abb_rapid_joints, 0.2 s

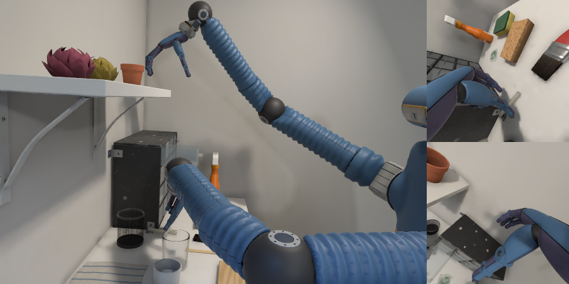R joints 126 33 -68 61 74 -100 25, 854 -328 1393, 0 0 -100, 100 0 0, 116, tips 15 -27 139, 23 111 142, 6 111 142, -11 111 137. L joints 99 15 -85 84 96 -54 -42, 810 -191 891, 33 -6 -94, 20 98 0, 30, tips 16 -8 144, 15 -71 142, 6 -35 79, -9 -31 70. Torso joints 230. Camera 672 797 1315, 1 -99 -14, -100 -2 6
T_ROB_R: MoveAbsJ [126.2,33.4,-67.7,61.3,74.4,-100.5,24.8], vmax, fine, tool0;
T_ROB_R: g_MoveTo 116.2;
T_ROB_R: Set_thumb [15.1,-27.0,138.7];
T_ROB_R: Set_index [23.0,110.7,142.2];
T_ROB_R: Set_middle [6.0,111.0,142.1];
T_ROB_R: Set_ring [-10.5,111.5,137.5];
T_ROB_L: MoveAbsJ [98.6,15.3,-85.1,83.5,96.1,-53.9,-42.0], vmax, fine, tool0;
T_ROB_L: g_MoveTo 30.2;
T_ROB_L: Set_thumb [15.6,-7.9,143.8];
T_ROB_L: Set_index [15.4,-70.8,142.3];
T_ROB_L: Set_middle [6.4,-35.2,79.4];
T_ROB_L: Set_ring [-8.9,-31.5,70.3];
Set_torso [229.6];

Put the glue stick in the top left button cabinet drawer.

T_ROB_L: MoveAbsJ [98.0,15.1,-85.1,82.9,95.8,-53.6,-42.6], vmax, fine, tool0;
T_ROB_L: g_MoveTo 22.9;
T_ROB_L: Set_thumb [14.7,-12.9,143.8];
T_ROB_L: Set_index [15.4,-65.8,142.3];
T_ROB_L: Set_middle [6.5,-34.2,80.0];
T_ROB_L: Set_ring [-8.8,-31.7,69.8];
